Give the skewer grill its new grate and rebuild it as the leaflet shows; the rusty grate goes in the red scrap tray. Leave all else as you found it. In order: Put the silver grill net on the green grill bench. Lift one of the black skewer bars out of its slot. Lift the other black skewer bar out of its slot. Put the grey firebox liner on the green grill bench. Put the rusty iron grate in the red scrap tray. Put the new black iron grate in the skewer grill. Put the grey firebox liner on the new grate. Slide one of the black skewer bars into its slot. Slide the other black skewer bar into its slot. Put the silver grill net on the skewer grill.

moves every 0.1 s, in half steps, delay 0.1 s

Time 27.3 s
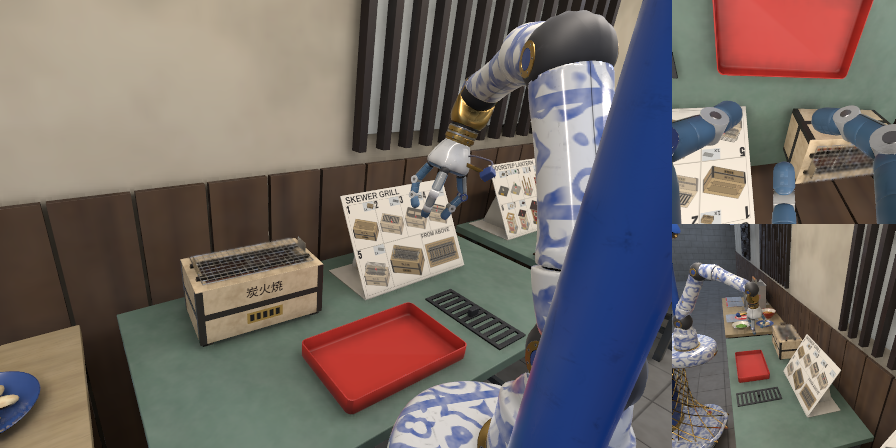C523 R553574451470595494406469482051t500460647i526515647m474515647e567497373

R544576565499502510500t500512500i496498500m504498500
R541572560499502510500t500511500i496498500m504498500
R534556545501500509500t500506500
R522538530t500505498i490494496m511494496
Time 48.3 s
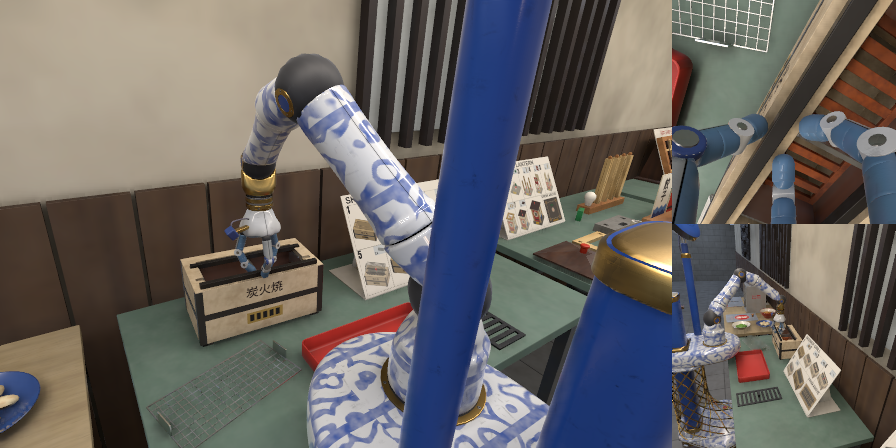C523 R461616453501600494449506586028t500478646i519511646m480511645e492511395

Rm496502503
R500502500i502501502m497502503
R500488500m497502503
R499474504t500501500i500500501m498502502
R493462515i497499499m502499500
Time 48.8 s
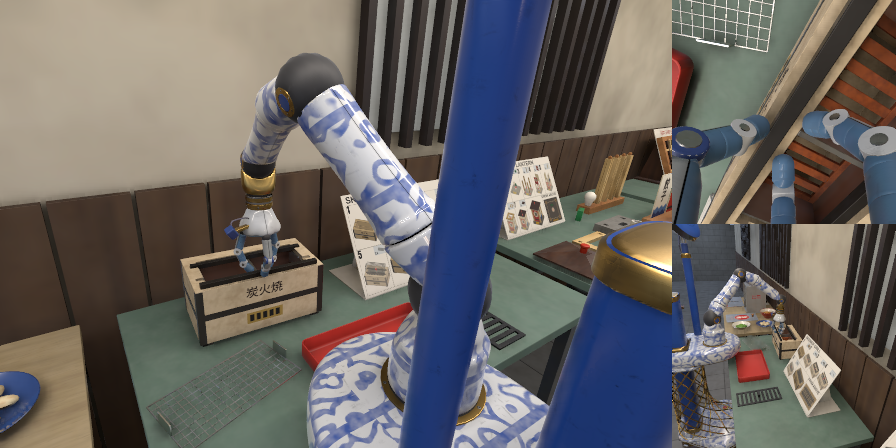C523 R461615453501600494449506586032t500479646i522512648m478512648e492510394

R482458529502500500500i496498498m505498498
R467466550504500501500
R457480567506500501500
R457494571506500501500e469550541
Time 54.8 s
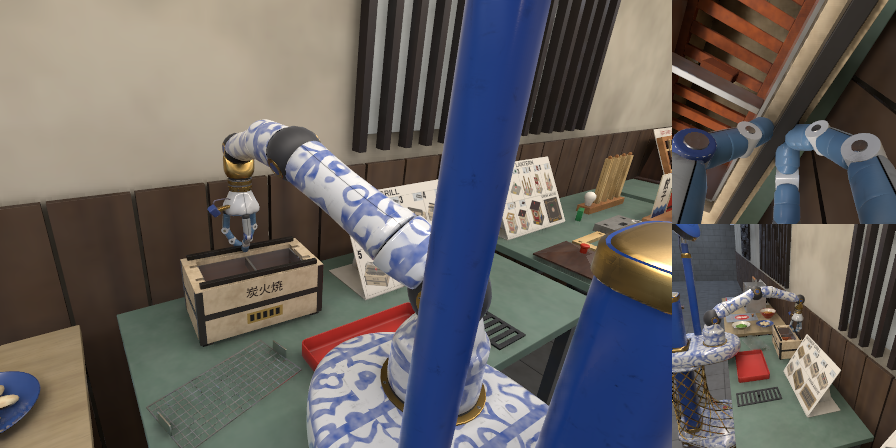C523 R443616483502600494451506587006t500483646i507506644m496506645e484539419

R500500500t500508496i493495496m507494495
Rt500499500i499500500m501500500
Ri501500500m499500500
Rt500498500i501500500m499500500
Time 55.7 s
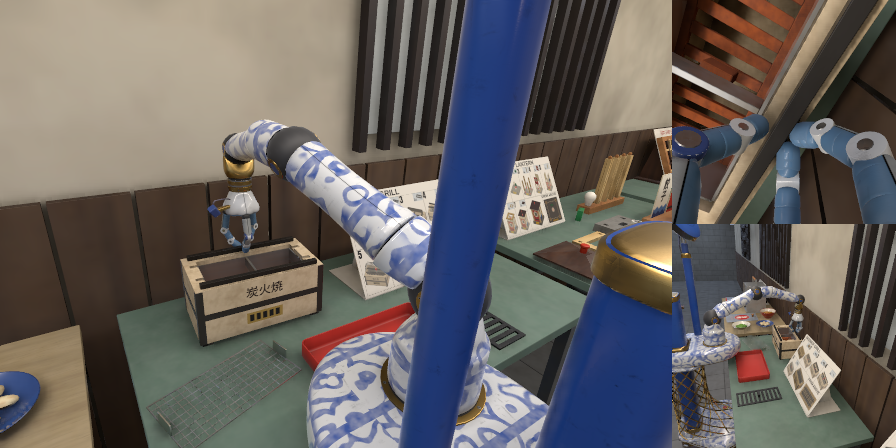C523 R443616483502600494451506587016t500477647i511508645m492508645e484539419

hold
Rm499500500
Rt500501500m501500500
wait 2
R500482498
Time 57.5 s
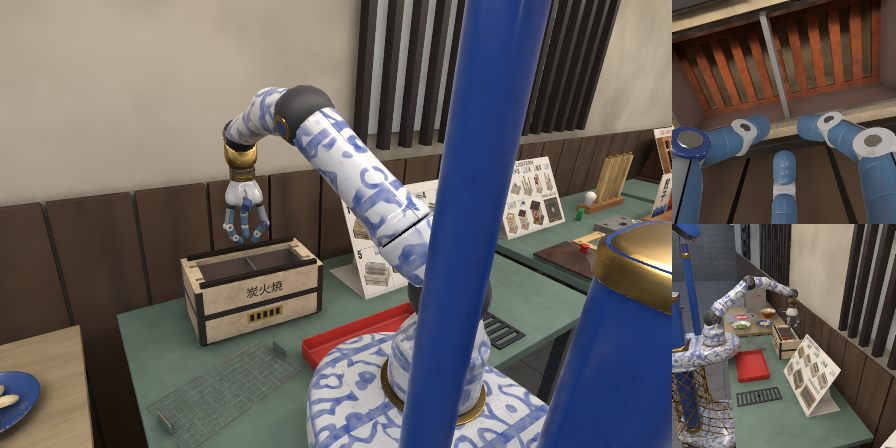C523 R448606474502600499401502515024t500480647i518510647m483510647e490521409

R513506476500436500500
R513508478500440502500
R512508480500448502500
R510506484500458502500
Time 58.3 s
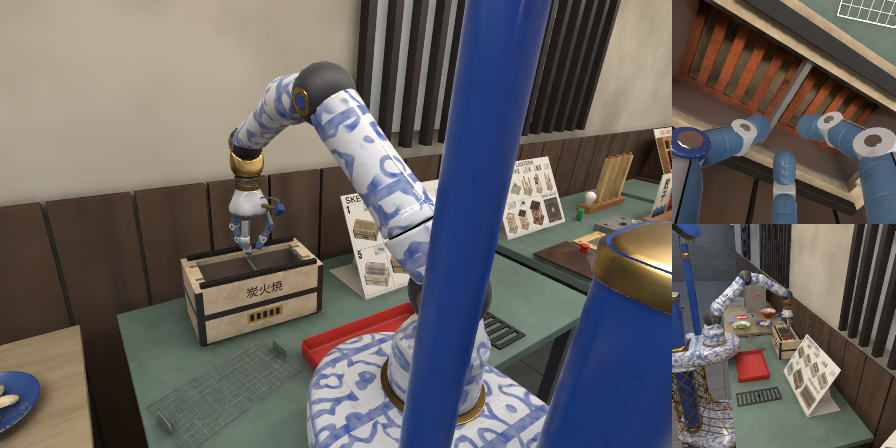C523 R452608466500600500414500448024t500480647i518510647m483510647e497513406

hold
R498514500
R498530500
R498542500498502500500
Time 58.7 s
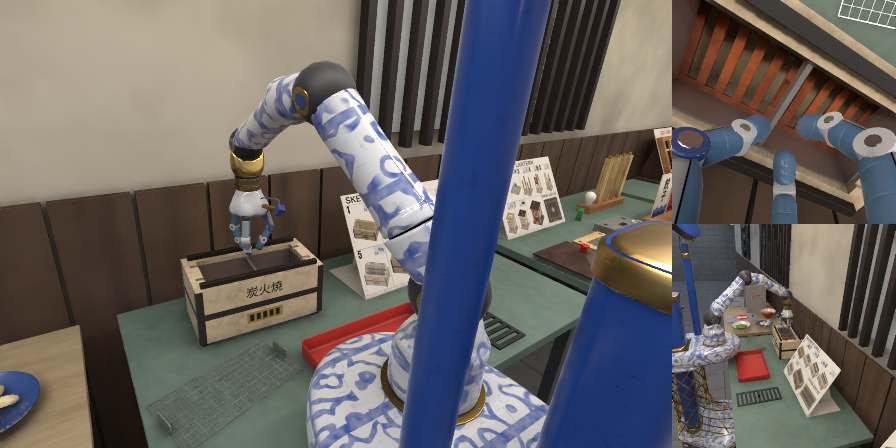C523 R452609466500600500414500448024t500480647i518510647m483510647e496513406

R498546500
R498544500500500500500e483518505
R500538498
R500530498
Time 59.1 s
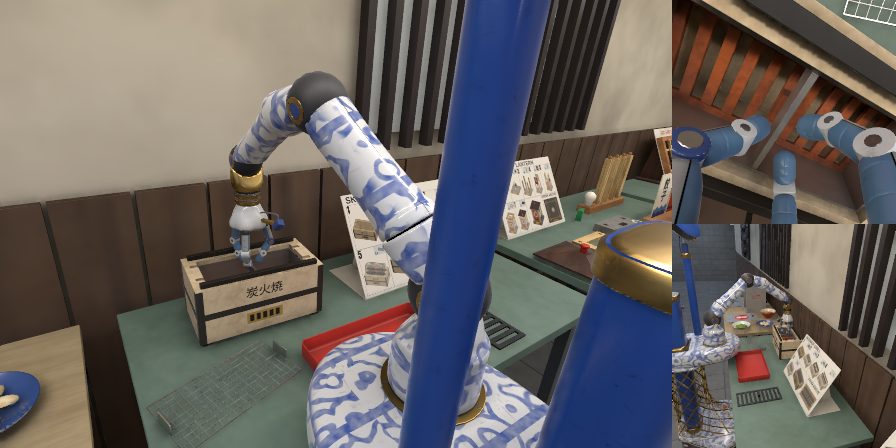C523 R451619466500600499414500449024t500480647i518510647m483510647e493517408

R502522500
R500512500
R500504500
hold
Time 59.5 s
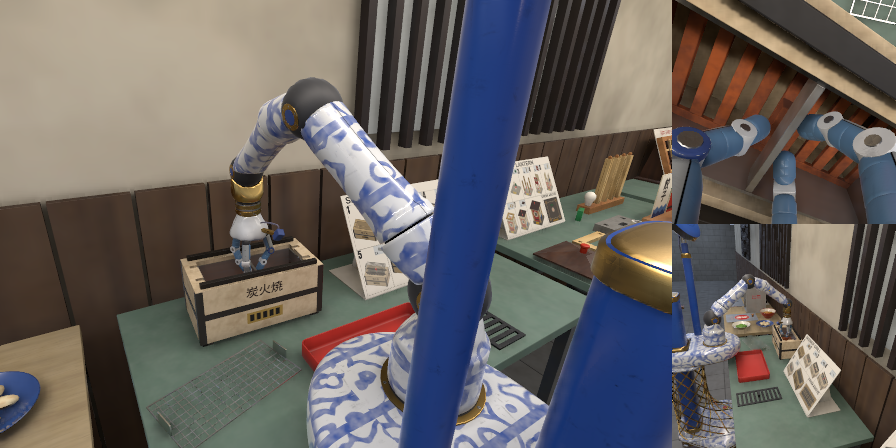C523 R451624466500600500414500449024t500480647i518510647m483510647e492519409

hold
Rt500505500i495498500m504497500
hold
Rt500505500i495498500m504497500
Rt500505500i495497500m505497500
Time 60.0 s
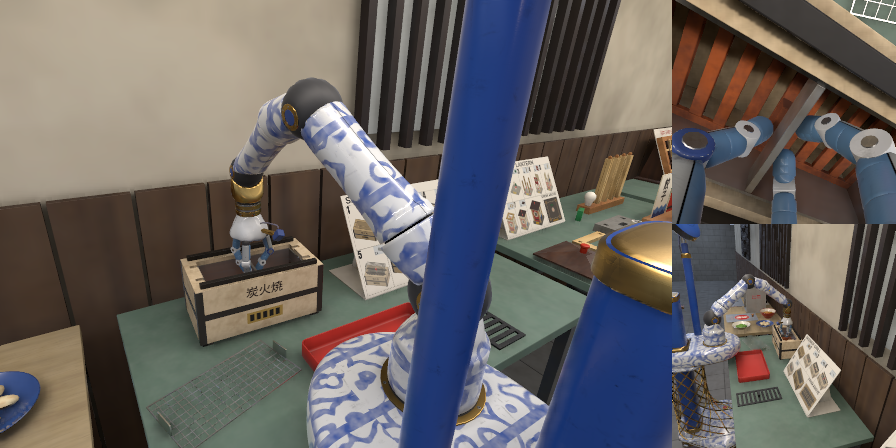C523 R452624466500600500414500449017t500484647i514508647m486508647e492519409

Rt500505500i495497500m505497500
Rt500505500i495497500m505497500
Rt500500499i495497500m505497500
Ri500499499m506496499
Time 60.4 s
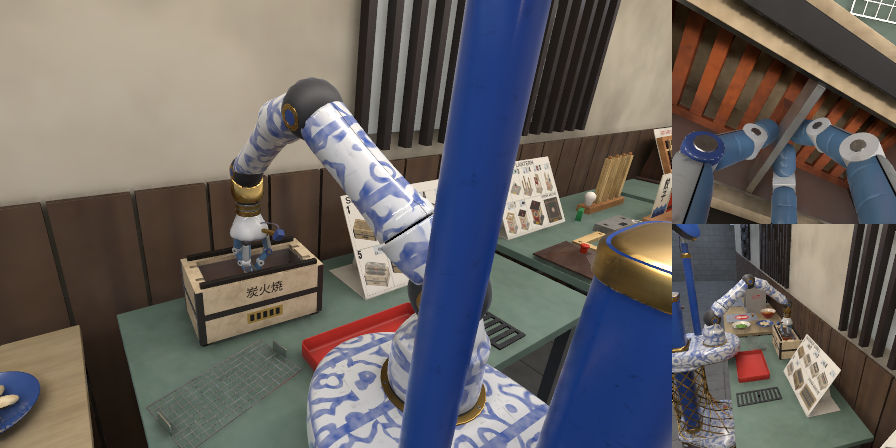C523 R452624466500600500414500449009t500487648i510506647m490506647e492519409

Rm506496499
Rt500513495i488492492m511493492
Rt500522489i476486483m522487482
Rt500528484i470482475m528482473
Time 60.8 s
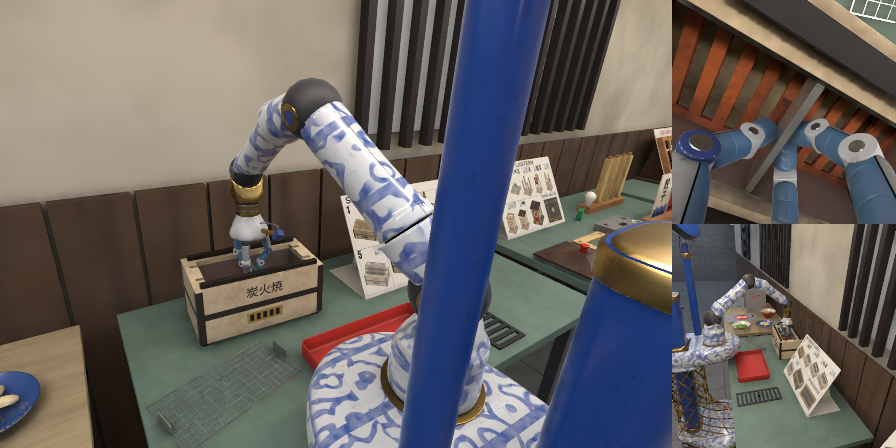C523 R451624466500600500414500449003t500487647i507505646m495505647e492519409

Rt500526484
Rm527483475
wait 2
R500486500
R500474500
R500468500
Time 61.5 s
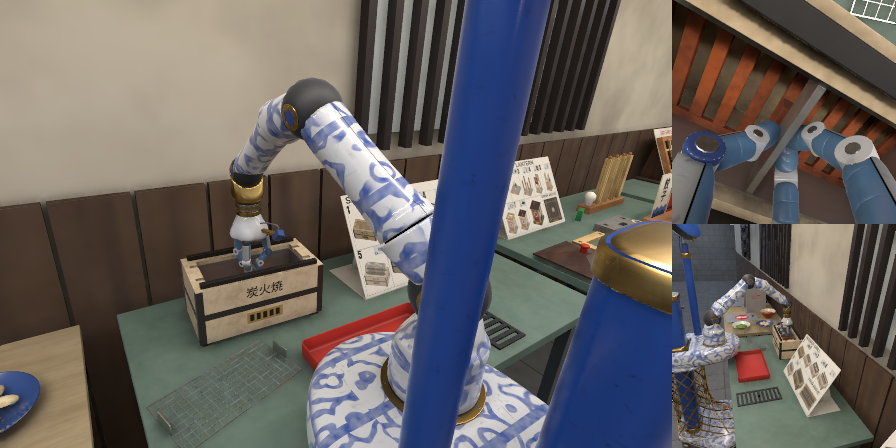C523 R451623466500600500414500449001t500489646i505505645m495505646e493518409

R500464500
R500462500
R502458500
R502448500
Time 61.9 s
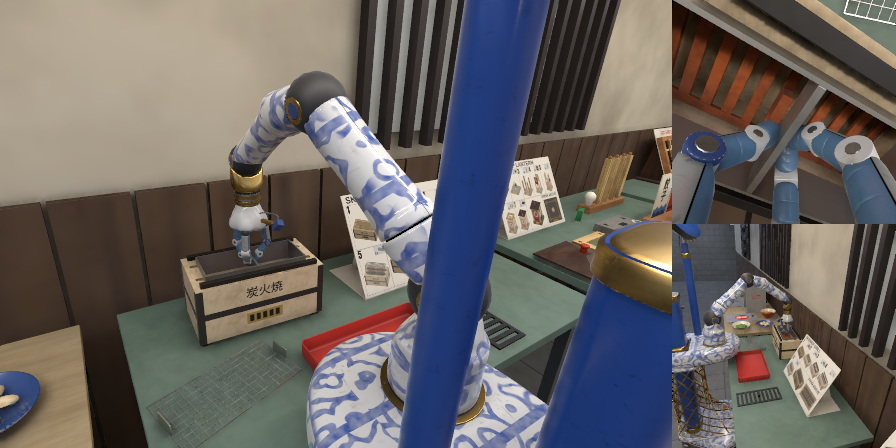C523 R451616466500600500414500449001t500489646i505505645m495505646e495515407

R500434498
R502426492
R506426481
R516442454500496500500
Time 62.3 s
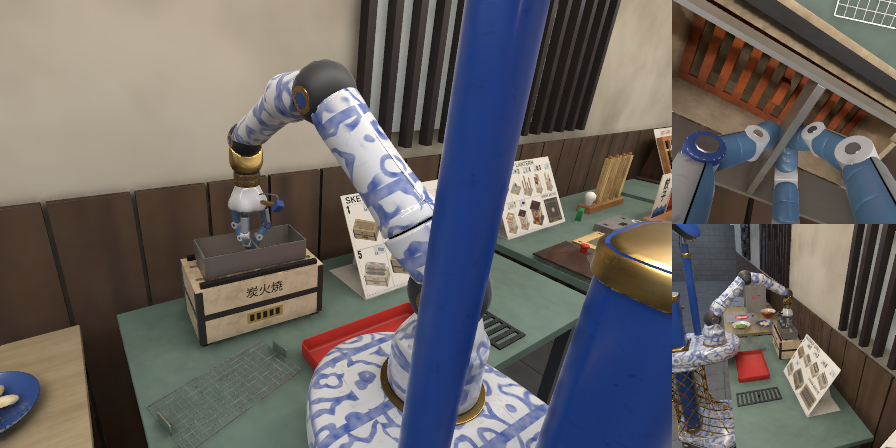C523 R451604465500600500414500449001t500489646i505505645m495505646e497512405

R525460428500492500500
R530472406498488500500
R530478394498488500500
R527492389498488498500e546458436
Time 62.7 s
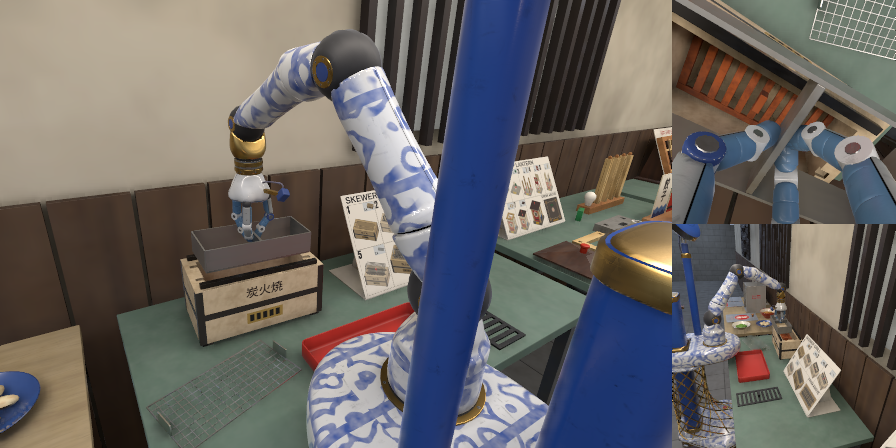C523 R456595452500600500417500444001t500489646i505505645m495505646e506501395

R523506390498488498500
R514526393498486500500
R507544399500486500500
R496564409500486498500
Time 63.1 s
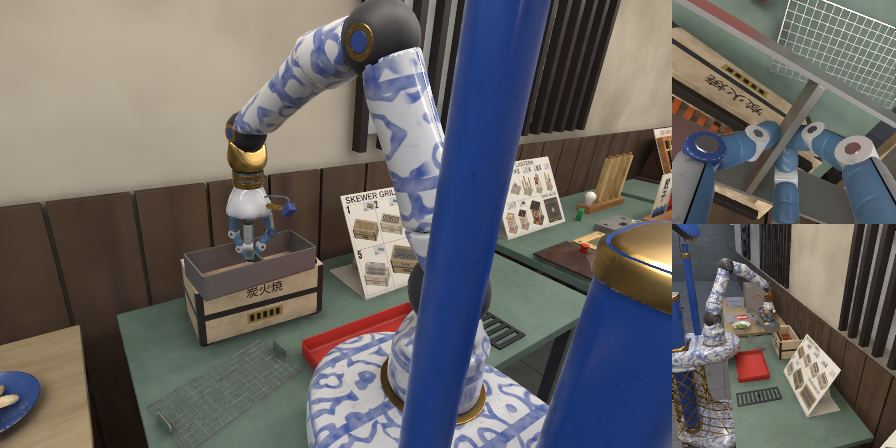C523 R460597429500600500422500437001t500489646i505505645m495505646e515494383

R488576420498486498500
R481586433498486500500
R477588444498488500500
R476588450500490500500
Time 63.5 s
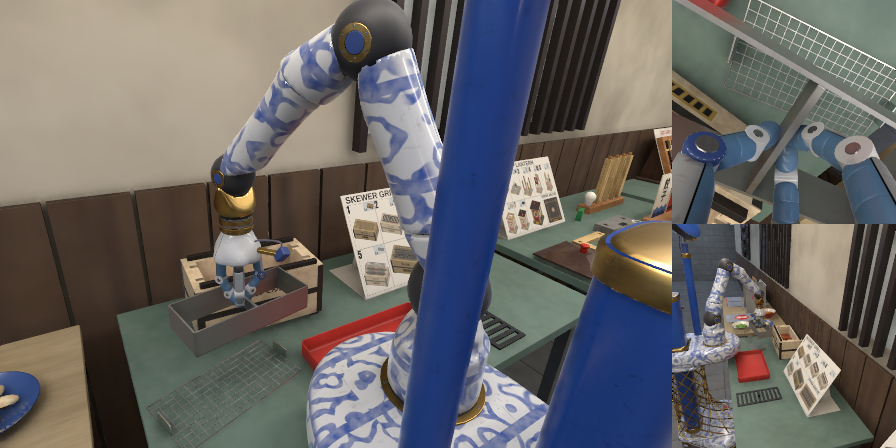C523 R458614411501600500429501429001t500489646i505505645m495505646e510496381

R477582454500490502500
R483562464500492502500e452530496
R489540475e466522495
R494518489500498500500e482512498
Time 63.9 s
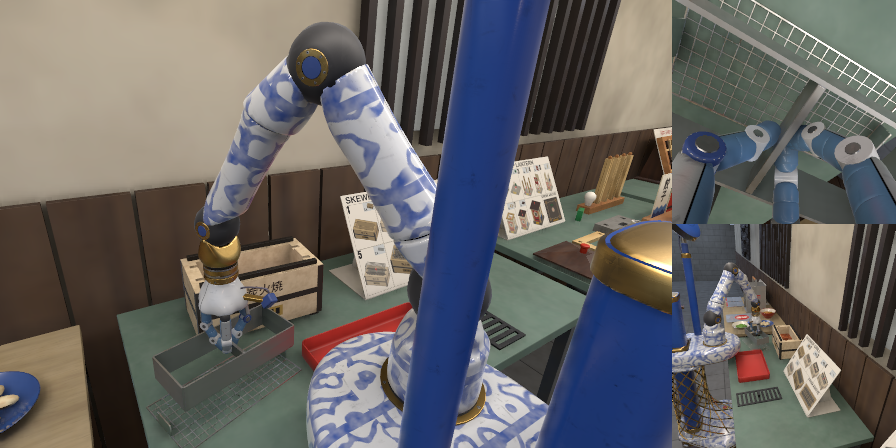C523 R453631402501600500435500424001t500489646i505505645m495505646e497503381

R498504498e496504501
Re502500500
hold
R502498500
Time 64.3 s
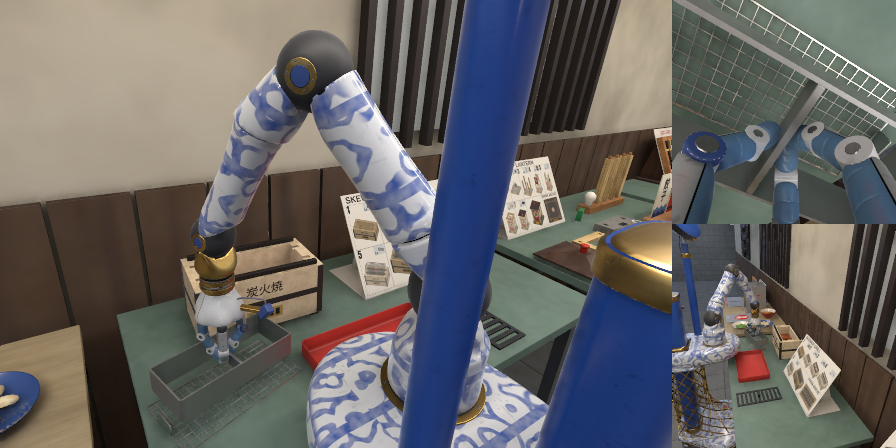C523 R453634400501600500435500424001t500489646i505505645m495505646e495504381

R502510502
R503524505502500498500
R502532502
R500534500
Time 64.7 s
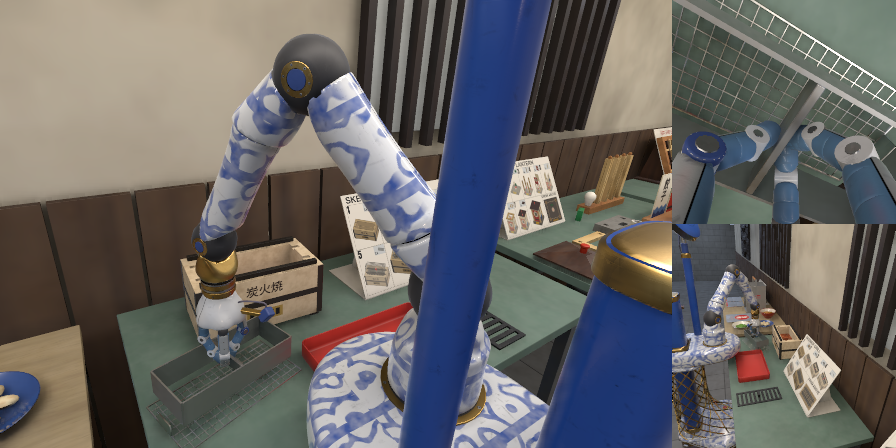C523 R453637401501600500435501424001t500489646i505505645m495505646e493506381

R500528500
R500520500
hold
R502500498
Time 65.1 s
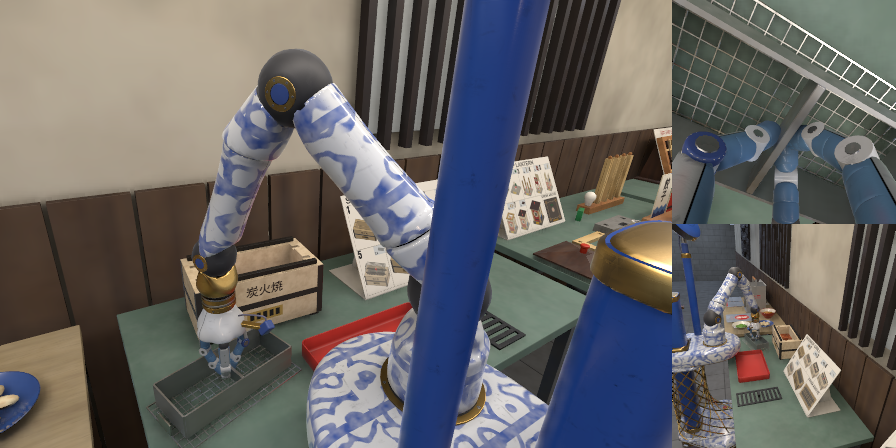C523 R453644401501600501435502424001t500489646i505505645m495505646e488510383

hold
hold
R500498500t500519488i478486483m521486482
Rt500507497i492495495m508495495
Rt500499500i501500500m499500500
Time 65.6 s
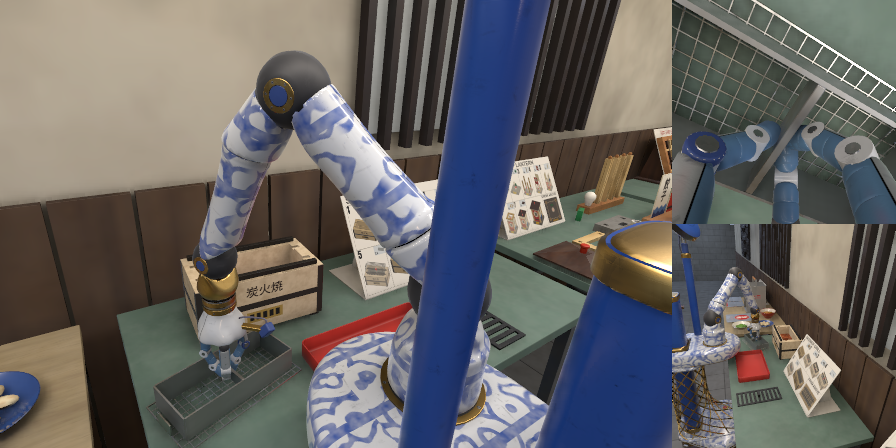C523 R453645401501600501435502424001t500489646i505505645m495505646e488510383

Rt500499500i501501500m499501500
Rt500499499i501500499m499500499
Rt500499499i501500499m499500499
Rt500495500i505502500m494503500
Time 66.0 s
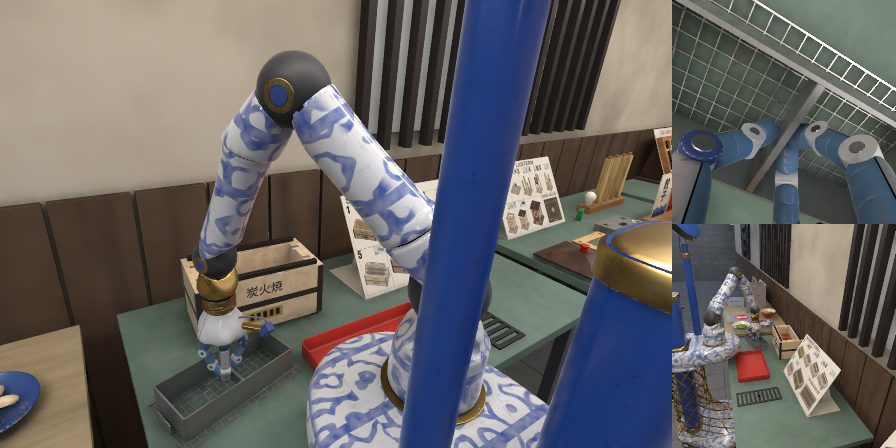C523 R453644401501600501435502424007t500486647i508507645m493507646e488510383

Rt500491500i510504501m489505500
Rt500493500i510504501m489504500
Rt500498500m493502500
Ri503501501
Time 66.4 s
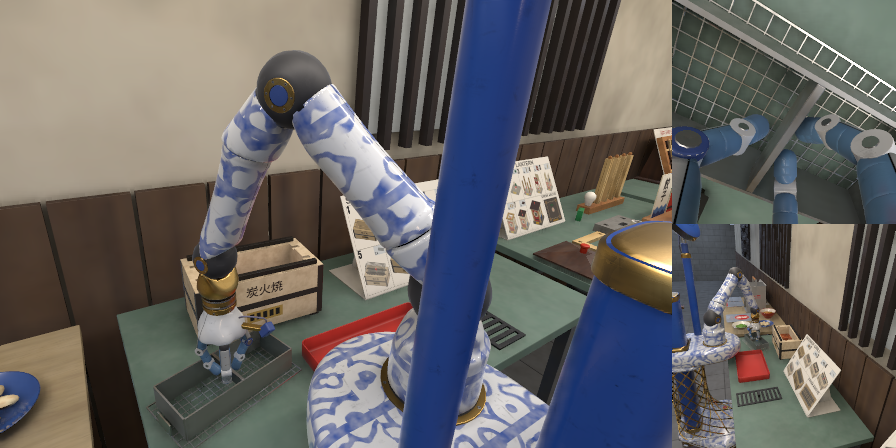C523 R453644401501600501435502424024t500478647i516510646m483510646e488510383

hold
hold
hold
R500480500
R502460502
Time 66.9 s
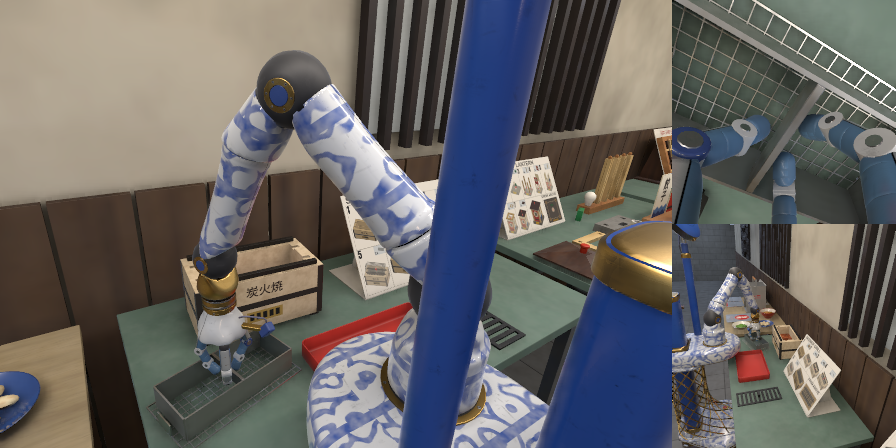C523 R453643401501600501435502424025t500480647i518511647m482511646e489509383

R501438513
R499428526498502500500
R498426551498508500500e540472502
R499430571500512500500
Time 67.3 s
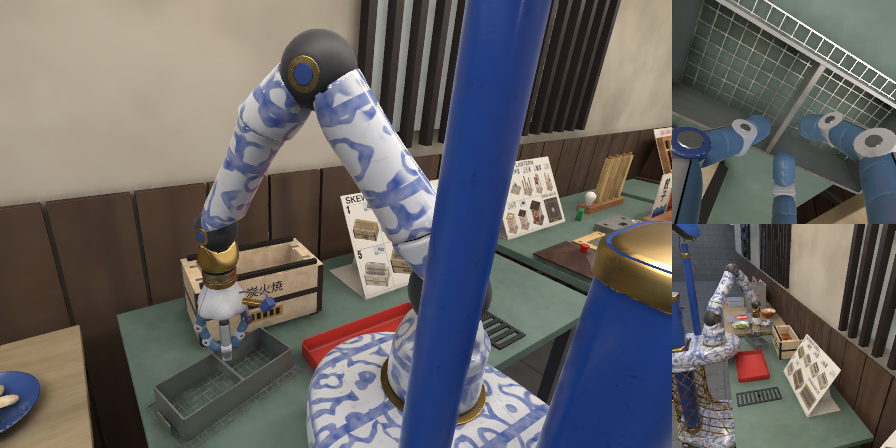C523 R453631404501600500434501425025t500480647i518510647m482511646e496504382

R497434581500514500500
R497436583500514500500
R497436585500512500500
R498438585500512500500
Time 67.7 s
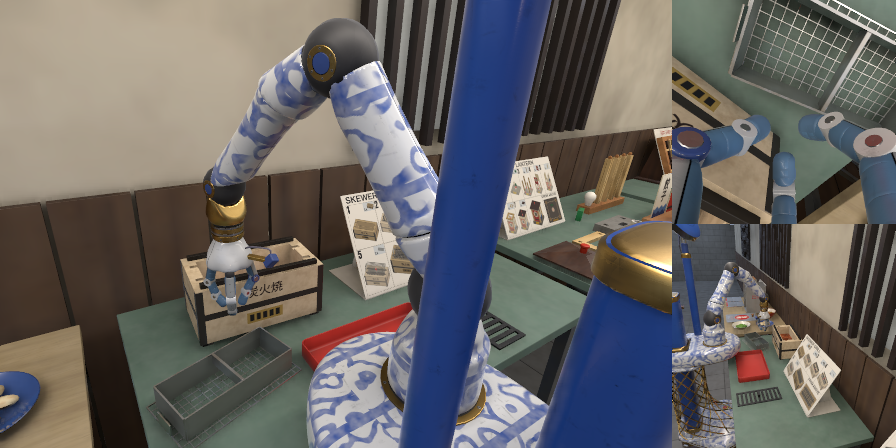C523 R453616422501600500427500431025t500480647i518510647m482511646e502501385

R498446589500516500500
R496456595500518500500
R495474601500516500500
R497490604502512502500
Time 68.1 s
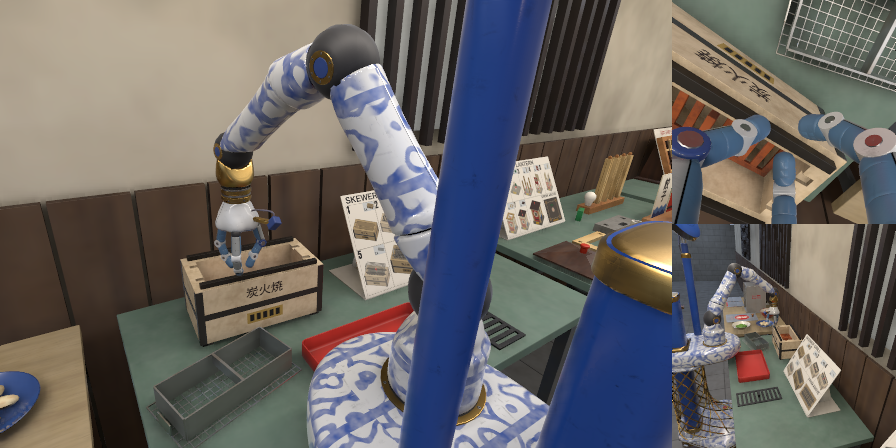C523 R452605444501600499419500441025t500480647i518510647m482511646e502503394

R497504602502510502500
R498514589502510502500
R498518567502508500500
R499514545500506500500
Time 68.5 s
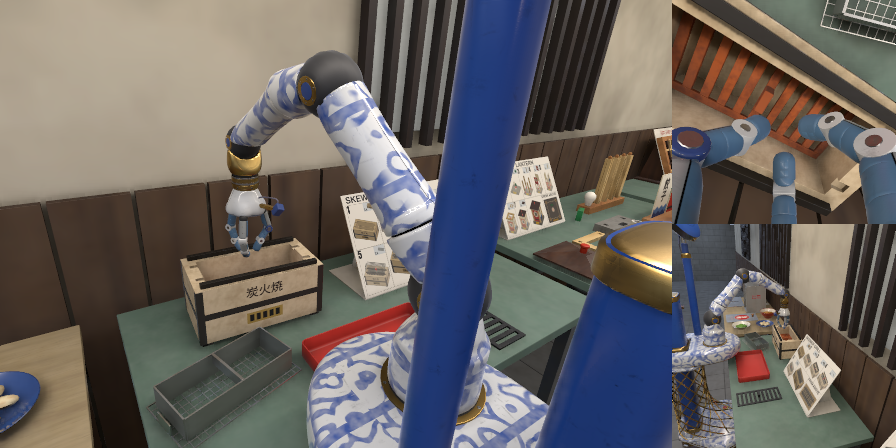C523 R452607463500600499415500447025t500480647i518510647m482511646e498511405

R499508522
hold
hold
hold
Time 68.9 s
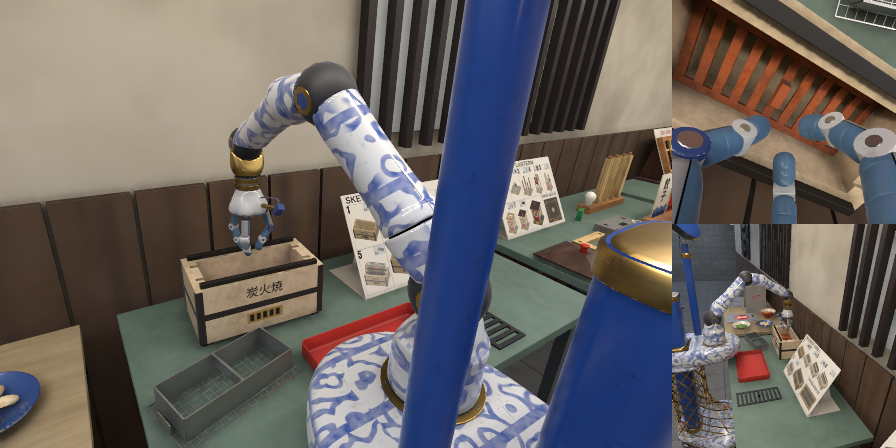C523 R452608466500600499414499448025t500480647i518510647m482511646e497513407

R500514500502500500500
R498532500e486510499
R498544500
R498552500502500500500
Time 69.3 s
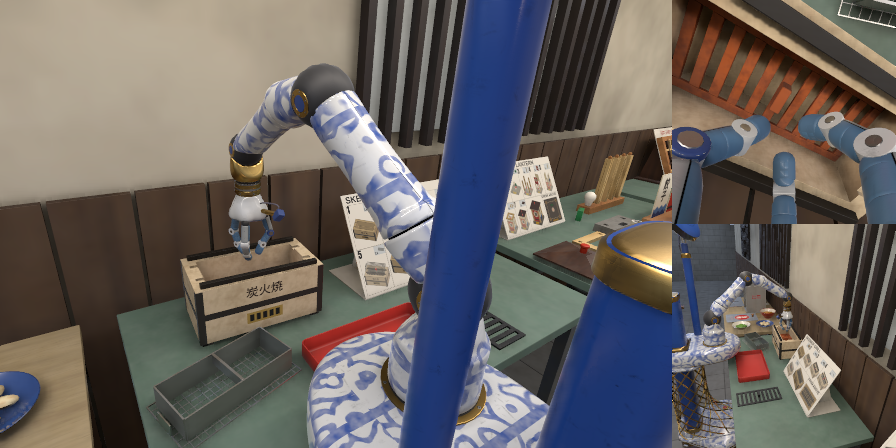C523 R451613466500600500414500448025t500480647i518510647m482511646e496514407

R500552500
R500550500
R498544500
R500540500
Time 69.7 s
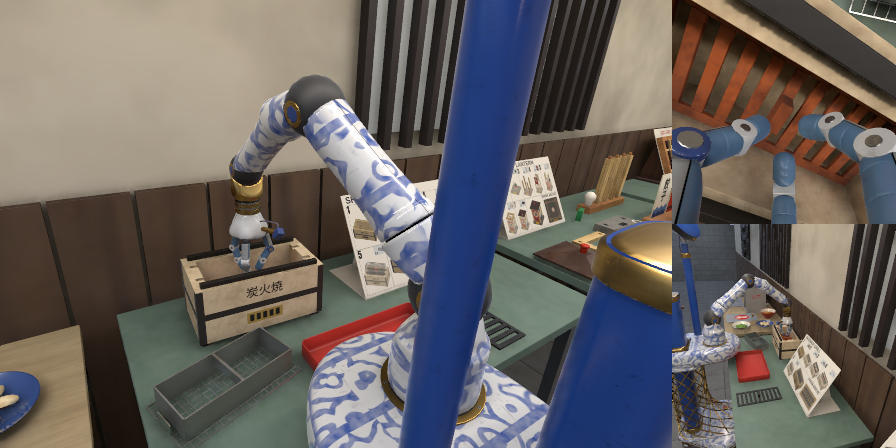C523 R451624466500600500414500448025t500480647i518510647m482511646e493518409

R500532500
R500526500
R500514500
hold
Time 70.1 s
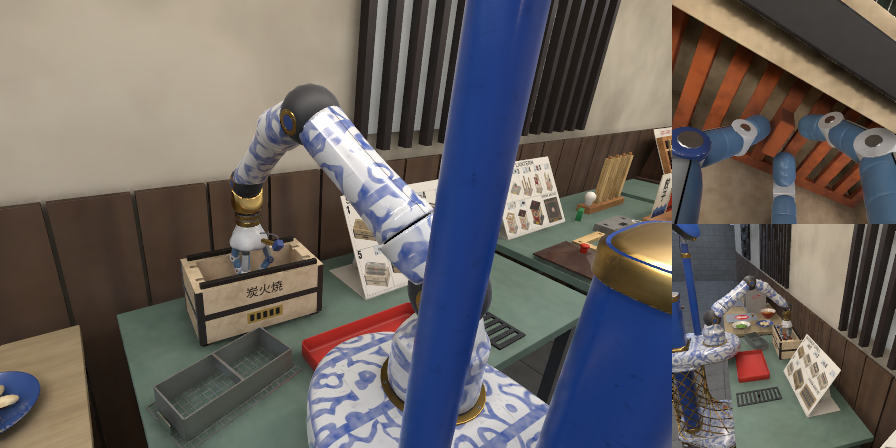C523 R451631466500600500414500448025t500480647i518510647m482511646e491522411

hold
Rt500503500i497498500m501499501
Rt500505500i495497500m503498501
Rt500505500m504498500
Rt500500499i495497500m505497500
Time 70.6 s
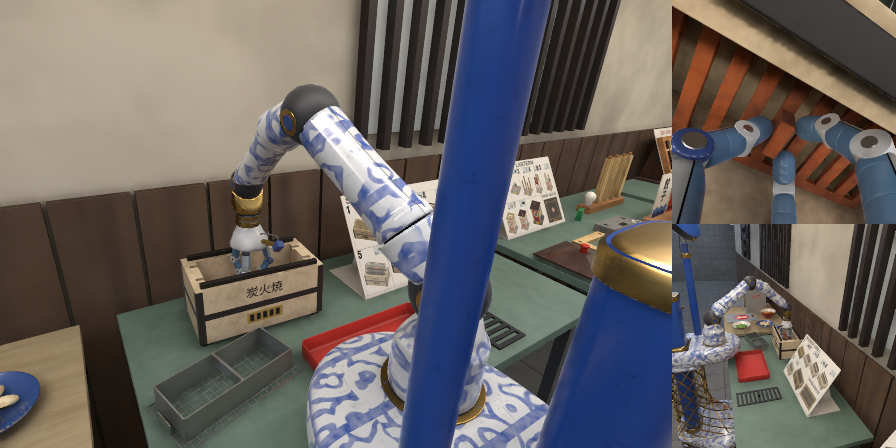C523 R451631466499600501414500448021t500482647i515509647m483510647e491522411

Rt500499499i495497499m505497499
Ri499499500m505497500
Ri500500499m505497500
Rm504497500
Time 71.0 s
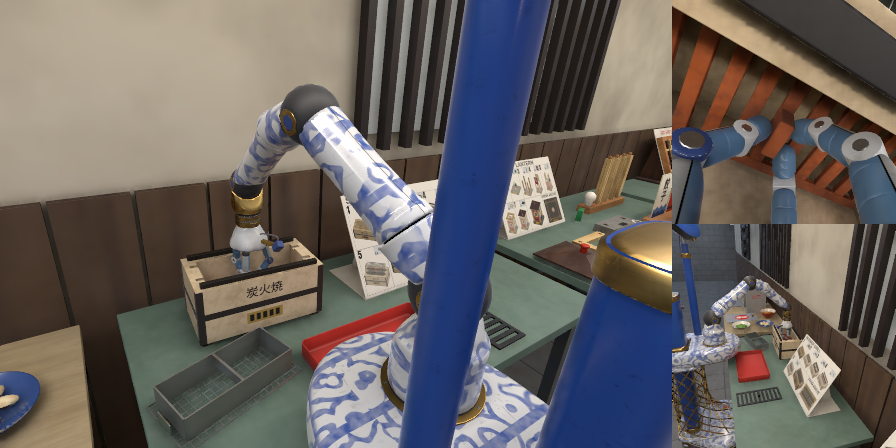C523 R451631466499600501414500448015t500480647i512507647m489507647e491522411

Rm505497500
Rm506496499
Rm506496499
Rt500509496i489494494m512492492
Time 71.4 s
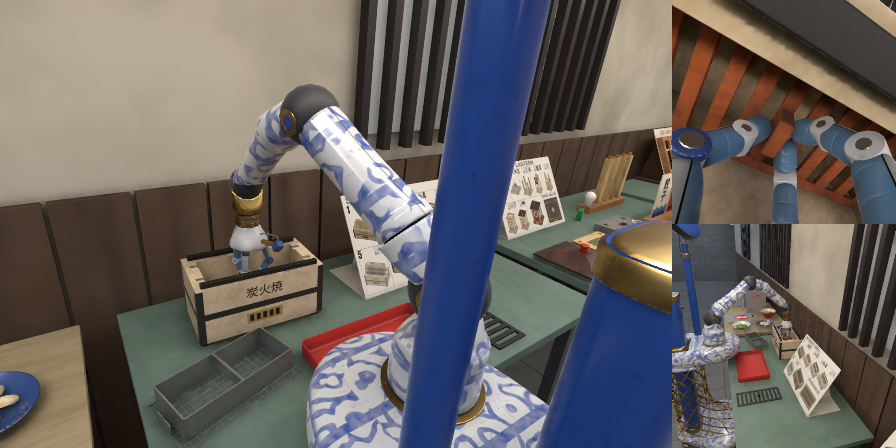C523 R451631466499600501414500448013t500480647i512507646m492506648e491522411

Rt500518491i478487486m522486482
Rt500525486i472483478m528481473
Ri475485479m525482476
Rt500524486
Ri476485480
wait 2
R502484500
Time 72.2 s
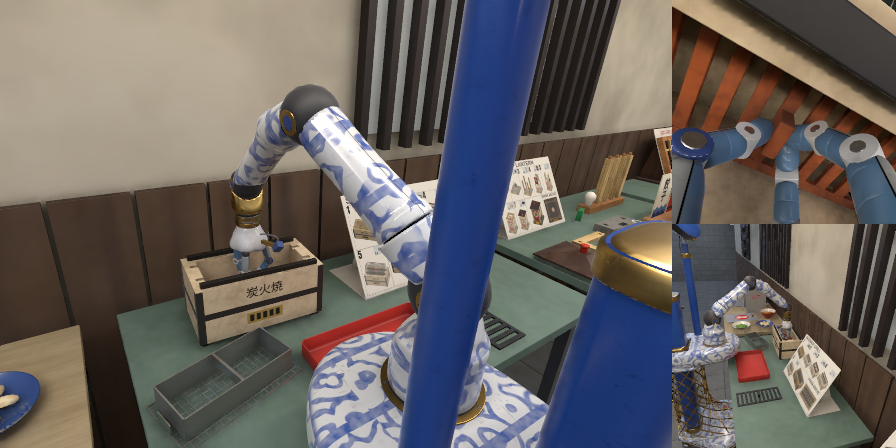C523 R451631466499600501414500448005t500483646i507505644m496505646e491522411

R502470500
R500456500
R500446498m526482475
R500438498
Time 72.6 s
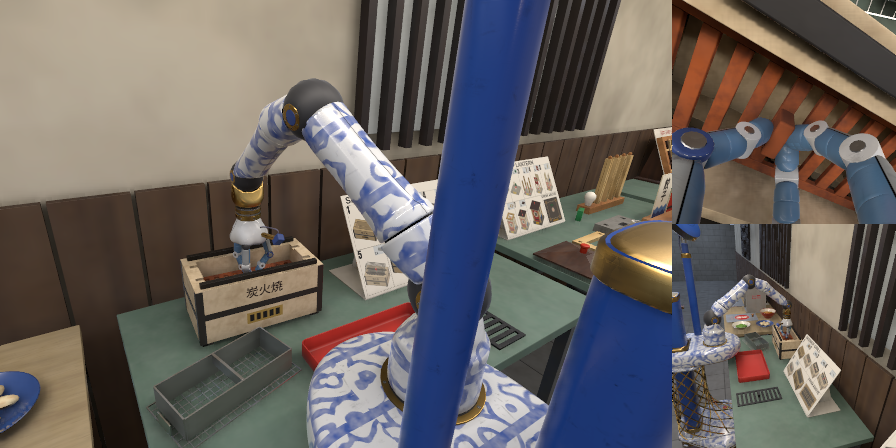C523 R451625466499600501414500448005t500483646i507505644m496505646e492519410

R500436498
R500432500
R502434498
R510436492e513476478
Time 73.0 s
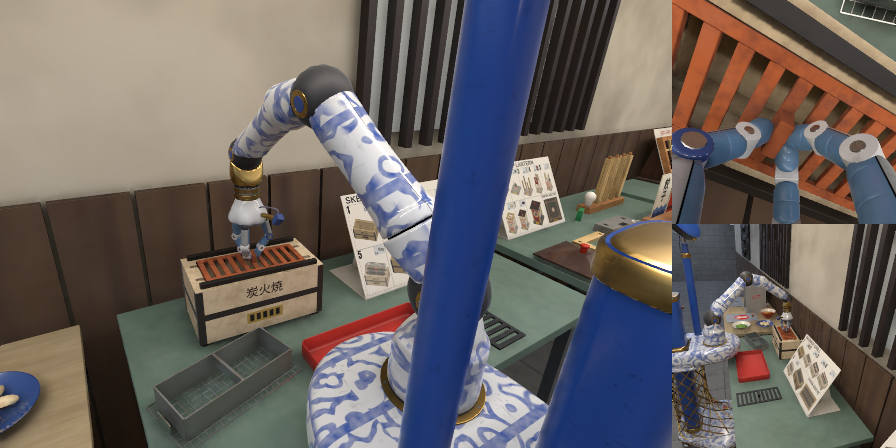C523 R451612466499600501414500448005t500483646i507505644m497505646e496514407

R522444482
R542456464
R564468450
R580482441
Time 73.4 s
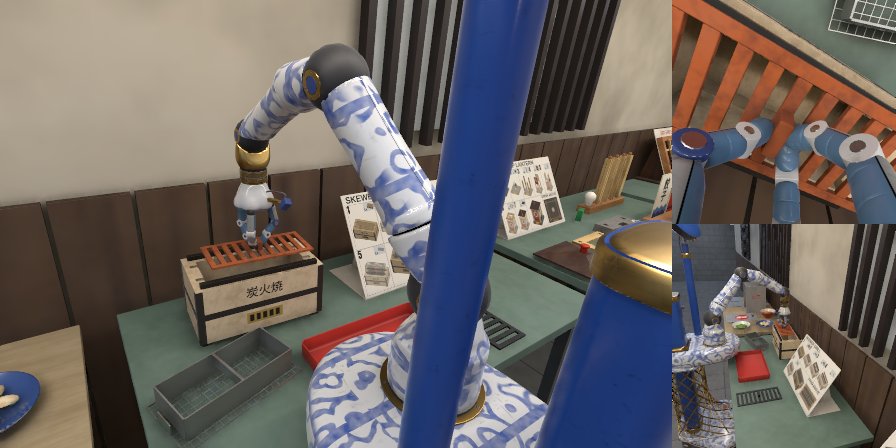C523 R460602459499600501414500448005t500483646i507505644m497505646e504504399

R588494441498498498500
R595506448
R597516455
R600526464
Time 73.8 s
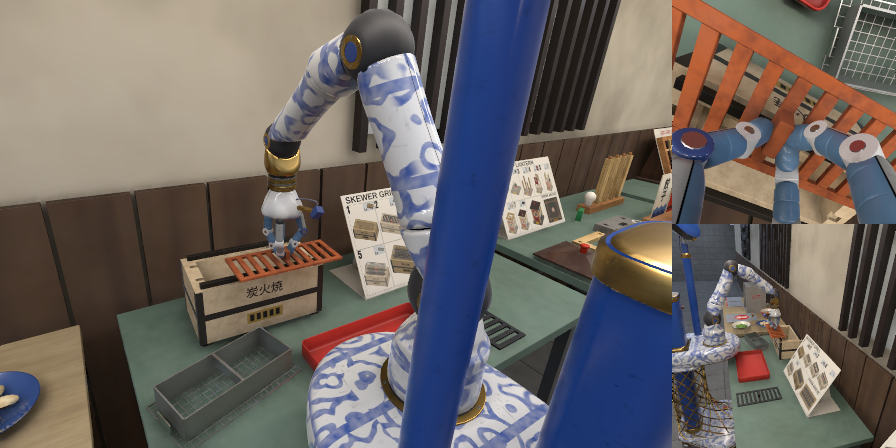C523 R479604447499600501415500448005t500483646i507505644m497505646e517495391

R596534473500498498500
R592544480
R591552486498498498500
R590554492
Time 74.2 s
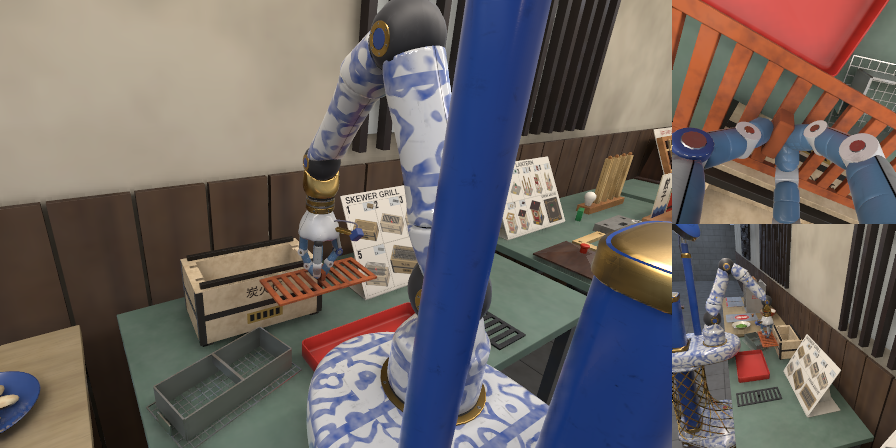C523 R496612443499600501415500447005t500483646i507505644m497505646e523493389

R589554494
R590554492500498498500
R588554492
R583552493
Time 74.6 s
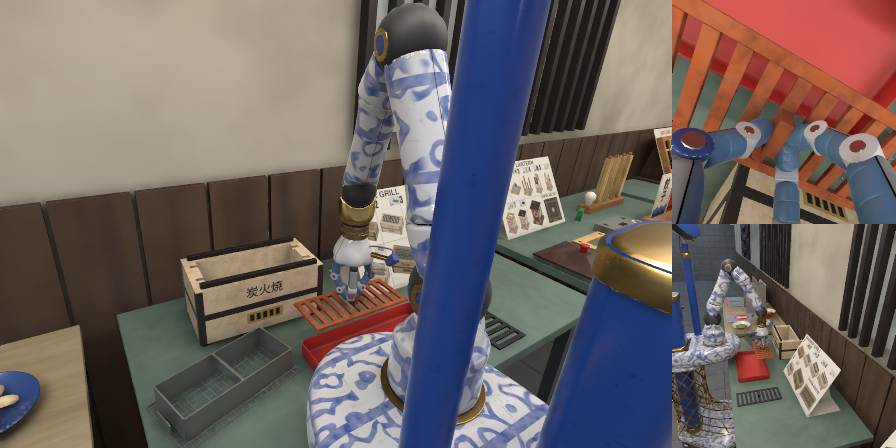C523 R518627441500600500416500445005t500483646i507505644m497505646e526495398

R577546494
R562536495
R542522496
R521508498
